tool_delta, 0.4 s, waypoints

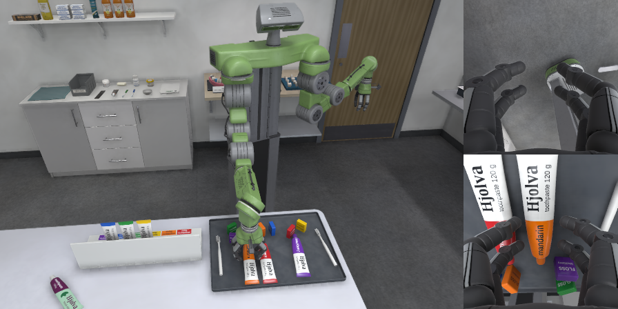R 48 962 803, 0 100 8, -100 0 -7, 49, tips 19 -33 146, 18 33 146, -18 32 146, -18 -32 146. L 744 819 1750, 0 100 0, -10 0 -99, 40, tips 18 28 147, 18 -28 147, -18 -28 146, -18 28 147. Base. Camera 1005, -1 55 84, 100 1 0

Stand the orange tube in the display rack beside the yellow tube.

R502502520499500500501t500500500i500500500m500500500r500500500 L499499500500500501501t500500500i500500500m500500500r500500500 B500500500
